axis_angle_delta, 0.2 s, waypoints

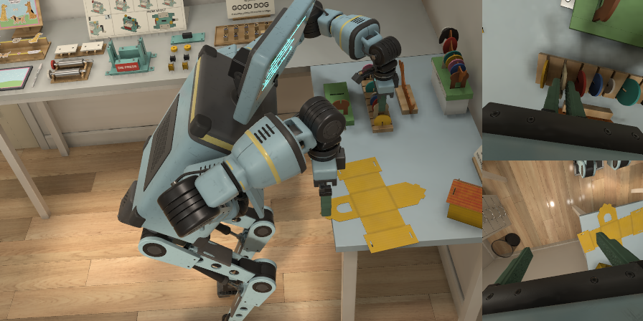R 328 -354 327, 0 0 -100, 0 100 0, 110. L 556 210 69, 1 0 -100, -1 100 0, 12. Base. Camera 271 -1170 1268, -10 70 -71, 99 2 -12

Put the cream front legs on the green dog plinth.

right position: 0.0 0.0 0.0
left position: 0.0 0.0 0.0; rotation: -0.44 0.90 -0.05 0.2; gripper: 0.0
base: 0.0 0.0 0.0
